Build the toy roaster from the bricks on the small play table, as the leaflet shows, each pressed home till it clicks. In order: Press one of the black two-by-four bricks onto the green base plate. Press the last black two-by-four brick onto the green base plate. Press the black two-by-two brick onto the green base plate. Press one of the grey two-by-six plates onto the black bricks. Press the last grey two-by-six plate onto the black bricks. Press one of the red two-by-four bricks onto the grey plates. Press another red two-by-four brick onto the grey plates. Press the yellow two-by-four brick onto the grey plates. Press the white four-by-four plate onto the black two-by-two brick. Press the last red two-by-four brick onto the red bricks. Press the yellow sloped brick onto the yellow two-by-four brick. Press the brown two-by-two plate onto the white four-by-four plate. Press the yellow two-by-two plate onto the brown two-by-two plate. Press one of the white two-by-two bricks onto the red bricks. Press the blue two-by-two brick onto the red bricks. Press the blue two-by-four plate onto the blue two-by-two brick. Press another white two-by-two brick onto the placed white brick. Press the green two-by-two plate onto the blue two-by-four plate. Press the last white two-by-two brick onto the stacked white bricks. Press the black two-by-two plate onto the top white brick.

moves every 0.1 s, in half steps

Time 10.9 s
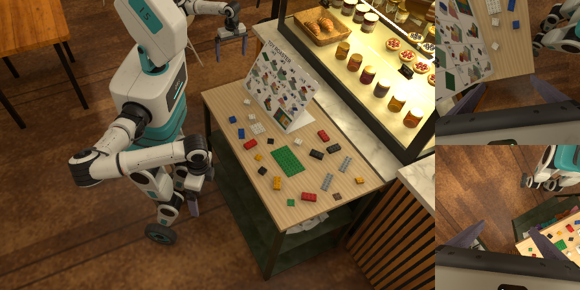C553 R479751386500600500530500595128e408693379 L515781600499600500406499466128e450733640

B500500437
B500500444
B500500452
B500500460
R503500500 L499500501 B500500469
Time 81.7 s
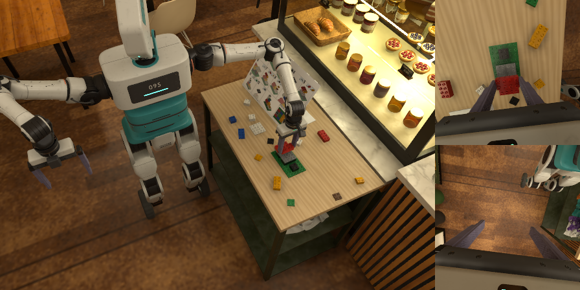C553 R367751406500600500592500540128e313693457 L575822487500600500410500457063e556734558

L500526498
L500524500
L500516502
L500508502
L500504502
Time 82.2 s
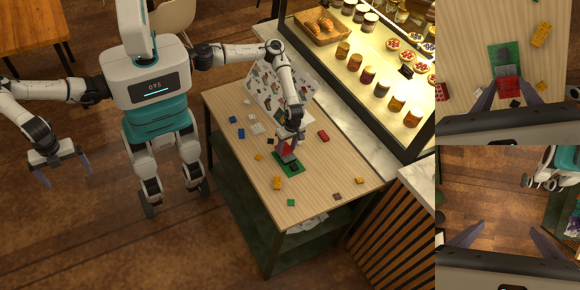C553 R367751406500600500592500540128e313693457 L574826488500600500410500457063e556735557

L500506502
L500508500
L500512500
L500518500
L500522500
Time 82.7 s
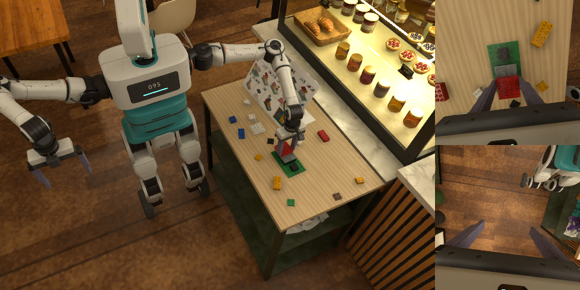C553 R367751406500600500592500540128e313693457 L574827488500600500410500457063e556736557

L500526500
L500528500
L500526500
hold
hold
L500512500
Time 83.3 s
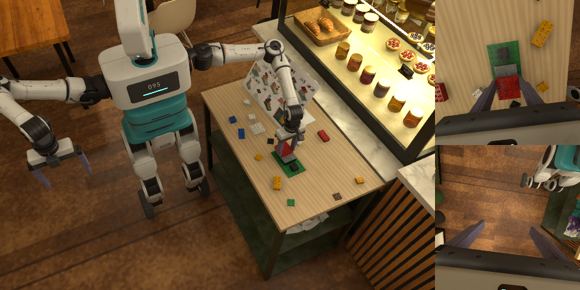C553 R367751406500600500592500540128e313693457 L574828488500600500410500457063e557736556

L500502502502500500513
L500500500
hold
hold
L500496500
